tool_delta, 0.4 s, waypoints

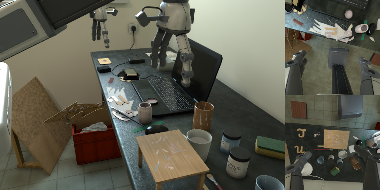R 67 190 518, 0 100 0, -40 0 92, 109, tips 0 -64 146, 12 62 147, -12 62 147. L -181 251 1050, 0 100 0, 46 0 -89, 126, tips 0 75 145, 12 -74 147, -12 -74 147. Camera 579, 0 44 90, 100 -1 0

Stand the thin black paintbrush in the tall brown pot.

R487581550500500525474t500510500i500482500m500482500 L494446500500500488500
